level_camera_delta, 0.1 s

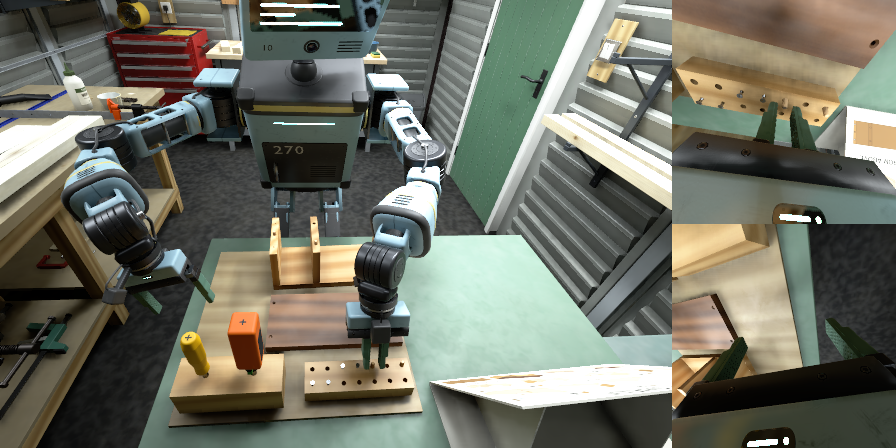R -296 555 415, 27 96 2, -96 27 -7, 110. L 101 593 316, 3 94 -34, 100 -1 6, 19. Base. Camera 1461, 3 63 78, 100 -4 0

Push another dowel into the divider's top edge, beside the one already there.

R500500500 L500507499 B500500500
